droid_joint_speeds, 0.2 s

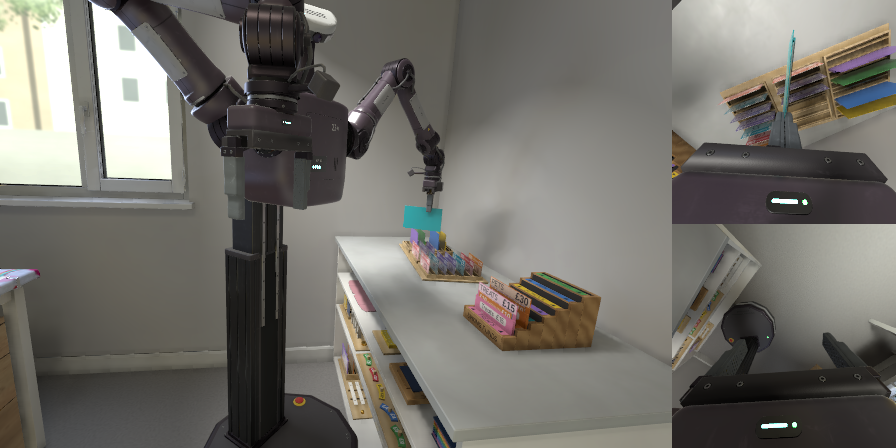R joints 18 135 -8 130 -68 41 127, 318 -382 1135, 0 0 -100, 0 -100 0, 110. L joints -14 147 -66 105 1 39 -64, 222 633 1016, 1 0 -100, -10 99 0, 0. Torso joints 760. Base. Camera 631 -707 1198, -53 83 -19, 84 55 4

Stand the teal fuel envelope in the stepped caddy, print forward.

[-0.01, 0.00, 0.00, 0.00, 0.01, -0.01, 0.00, 0.00, 0.33, -0.04, 0.42, 0.22, -0.70, -0.13, 0.62, 1.00, 0.003, 0.000, 0.000, 0.00]
